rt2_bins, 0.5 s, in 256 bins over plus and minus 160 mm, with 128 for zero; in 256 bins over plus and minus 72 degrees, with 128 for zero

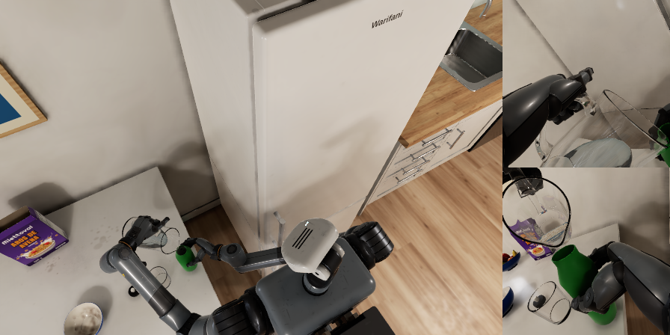R 461 291 865, 6 89 -46, 100 -6 1, 60, tips 17 10 124, 27 86 125, 6 86 124, -16 82 121. L 562 336 1021, 29 -43 -85, -57 64 -52, 0, tips 67 -95 79, 25 -43 66, 6 -46 59, -14 -46 62. Camera -70 216 2217, 49 -23 -84, -47 -88 -4

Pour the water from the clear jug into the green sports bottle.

0 128 128 128 128 128 128 135 128 128 128 128 128 128 128 128 128 128 128 128 128 128 128 128 128 128 255 128 128 128 128 128 128 128 128 128 128 128 128
